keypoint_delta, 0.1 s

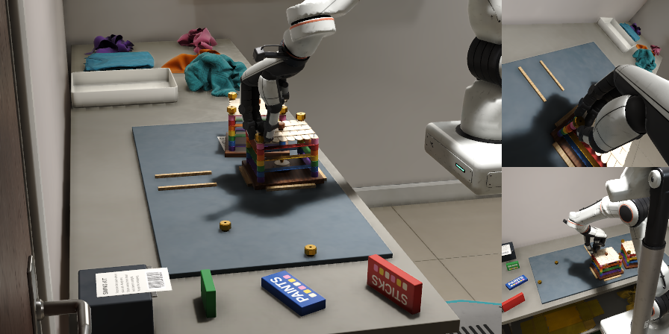R 24 571 1711, 0 100 -1, -56 1 83, 7, tips 15 51 175, 34 83 179, 9 75 176, -14 61 79, -31 59 72. Base. Camera 711, 0 36 93, 100 0 0

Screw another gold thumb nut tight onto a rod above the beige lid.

R498501497489500505513499500t506513496i498490496m500498499r500500500l501500501 B500500500
